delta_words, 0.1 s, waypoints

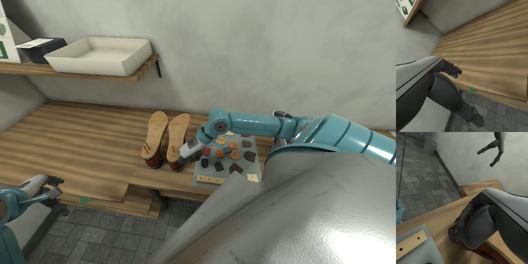R -32 493 261, -3 100 -1, -96 -3 -29, 0, tips 18 37 106, 19 53 108, 6 44 67. L -426 441 117, 0 100 0, 67 0 -74, 96, tips 15 12 123, 21 -106 124, 4 -106 125. Base. Head -42 49. Camera 628, 0 76 65, 100 0 0

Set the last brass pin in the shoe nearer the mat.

R left 56 up 52 away 26 cw 21 tipleft 2t501501498i500497498m500500500 L down 1 B500500500 E501500
